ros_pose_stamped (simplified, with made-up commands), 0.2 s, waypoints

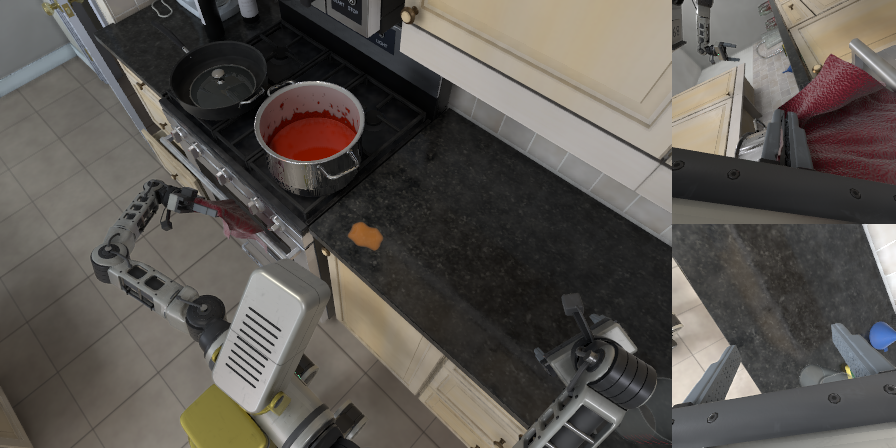R 471 -371 1230, 46 20 -87, 87 -29 39, 99. L 258 495 935, 37 -93 1, 55 21 -81, 2. Camera 68 -254 1996, 33 38 -86, 70 -71 -5
right_pose: {position: {x: 0.4706, y: -0.3711, z: 1.2298}, orientation: {x: 0.764, y: 0.592, z: 0.249, w: 0.063}}
right_gripper: {position: 0.0990}
left_pose: {position: {x: 0.2578, y: 0.4955, z: 0.9353}, orientation: {x: 0.090, y: 0.698, z: -0.621, w: 0.344}}
left_gripper: {position: 0.0019}

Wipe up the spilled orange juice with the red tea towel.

right_pose: {position: {x: 0.4706, y: -0.3711, z: 1.2698}, orientation: {x: 0.762, y: 0.595, z: 0.248, w: 0.062}}
left_pose: {position: {x: 0.2578, y: 0.4955, z: 0.9753}, orientation: {x: 0.092, y: 0.695, z: -0.622, w: 0.349}}
left_gripper: {position: 0.0000}
